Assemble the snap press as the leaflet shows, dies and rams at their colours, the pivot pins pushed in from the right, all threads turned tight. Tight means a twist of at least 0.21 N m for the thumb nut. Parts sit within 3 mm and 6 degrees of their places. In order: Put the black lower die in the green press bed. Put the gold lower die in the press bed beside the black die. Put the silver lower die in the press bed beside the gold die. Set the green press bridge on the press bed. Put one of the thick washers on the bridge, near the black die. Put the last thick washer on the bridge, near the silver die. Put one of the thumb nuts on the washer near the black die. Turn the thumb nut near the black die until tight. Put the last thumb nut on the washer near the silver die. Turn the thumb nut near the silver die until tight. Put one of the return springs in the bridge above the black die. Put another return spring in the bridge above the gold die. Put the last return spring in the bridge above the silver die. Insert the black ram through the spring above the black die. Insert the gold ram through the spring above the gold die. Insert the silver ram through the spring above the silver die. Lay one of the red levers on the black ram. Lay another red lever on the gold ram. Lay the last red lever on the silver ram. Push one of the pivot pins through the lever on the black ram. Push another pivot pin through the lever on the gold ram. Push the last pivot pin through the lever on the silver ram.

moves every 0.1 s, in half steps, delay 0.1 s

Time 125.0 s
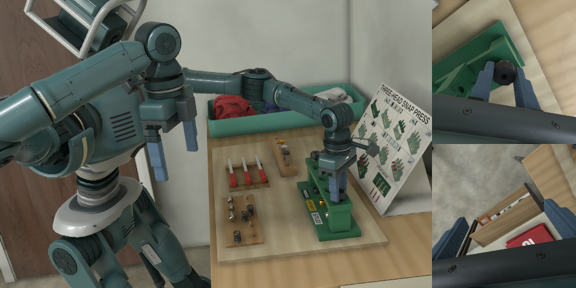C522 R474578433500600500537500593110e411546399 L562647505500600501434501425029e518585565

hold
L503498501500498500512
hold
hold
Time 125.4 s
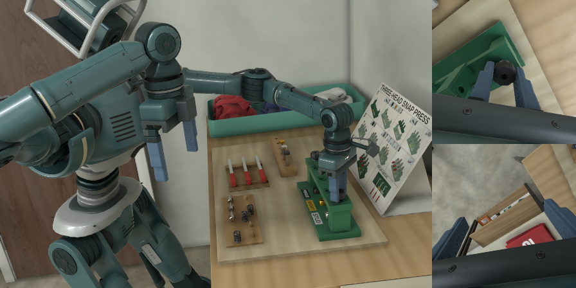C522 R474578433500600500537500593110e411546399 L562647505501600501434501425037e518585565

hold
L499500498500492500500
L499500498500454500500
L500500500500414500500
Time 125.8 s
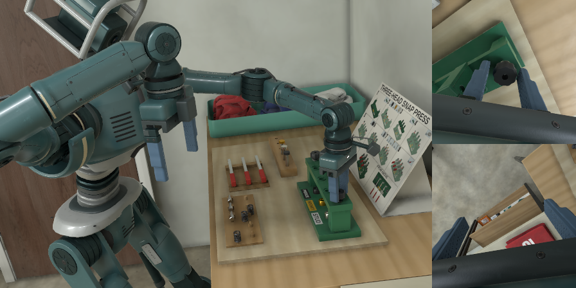C522 R474578433500600500537500593110e411546399 L562647505500600501439501421041e518585565

L500500500500394500500e499498503
L500500500500390500500
L500500500500390500500
L500500500500390500500
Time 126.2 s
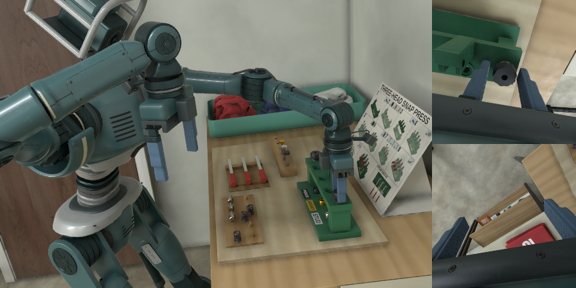C522 R474578433500600500537500593110e411546399 L562647505501600501512501401041e518585565

L500500500500390500500e500500500
L500500500500390500500
L500500500500388500500
L498500501500390500500
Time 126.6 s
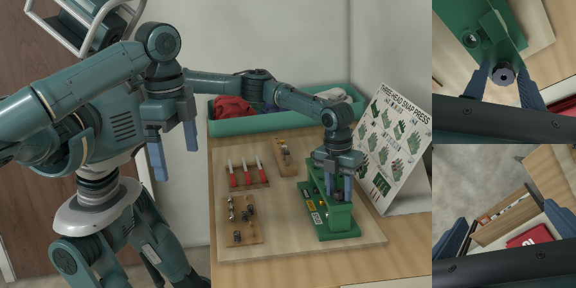C522 R474578433500600500537500593110e411546399 L562647505501600501586500449041e518586565

L500500500500390500500e500500500
L500500500500390500500
L500500500498390501500
L500500500498390501500
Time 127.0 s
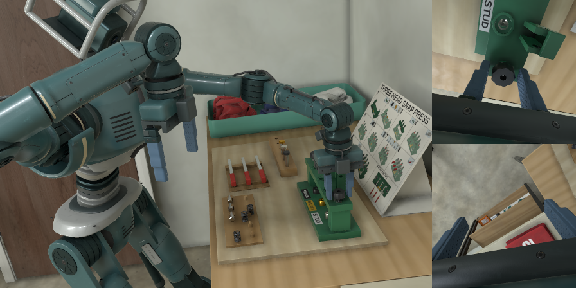C522 R474578433500600500537500593110e411546399 L562647505501600501596499527041e518587565

L500500500500390500500e501498497
L499500498501388502500
L500500500500388500500
L500500500500390500500
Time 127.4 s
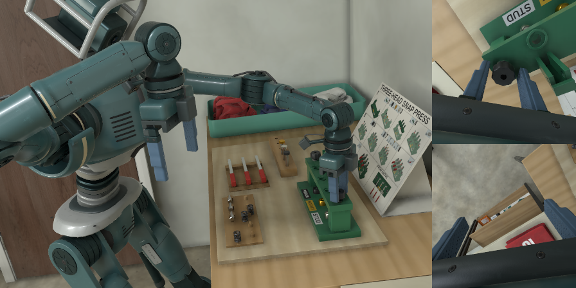C522 R474578433500600500537500593110e411546399 L562647504501600501545499589041e518587565

L500500500500390500500
L500500500500390500500e500500500
L500500500498390501500
L501498502498390501500
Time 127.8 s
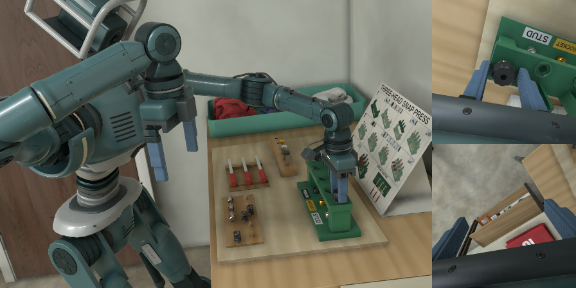C522 R474579433500600500537500593110e411546399 L562647504501600501467499595041e517588565

L501500502500388500500
L500500500500390500500
L499502498500390500500e499502498
L500502500500388500500
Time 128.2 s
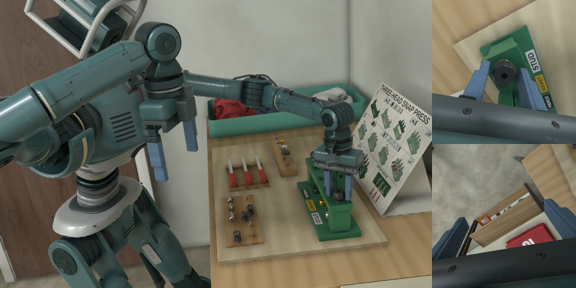C522 R474578433500600500537500593110e411546399 L562647505501600501413500550041e517590565

L500500500500388500500
L500500500500396500500
L500500500500434500500
L500500500
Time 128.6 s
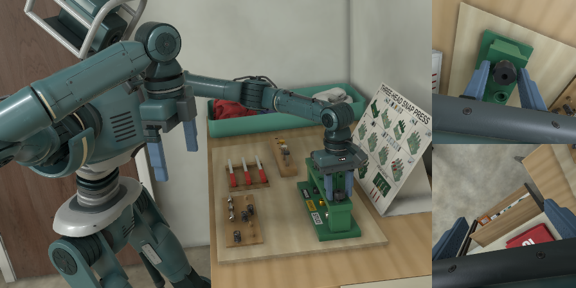C522 R474578433500600500537500593110e411546399 L562647505501600501403501477041e517591564

L500500500500496500500
L500500500500500500460
hold
hold
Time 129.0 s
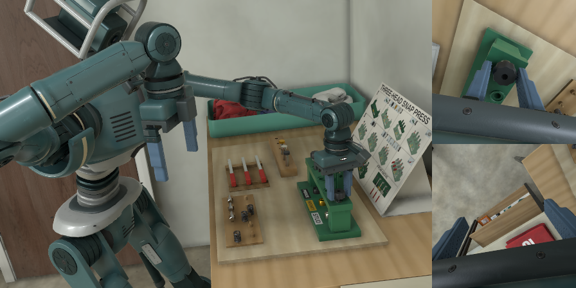C522 R474578433500600500537500593110e411546399 L562647505501600501404501472032e517591564

hold
L500500500500508500500
L500500500500546500500e503490501
L500500500500586500500
